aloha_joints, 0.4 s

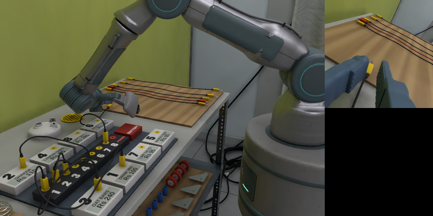R joints 5 57 85 -73 77 -44, 614 -281 915, -16 -92 -36, -99 14 8, 18. Torso joints 164. Base. Camera 395 750 1283, 2 -93 -36, -100 -2 0
[0.085, 0.995, 1.484, -1.270, 1.337, -0.765, 0.20, 0.164, 0.000, 0.000, 0.000]

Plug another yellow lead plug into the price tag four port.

[0.138, 1.090, 1.362, -1.243, 1.370, -0.771, 0.20, 0.164, 0.000, 0.000, 0.000]
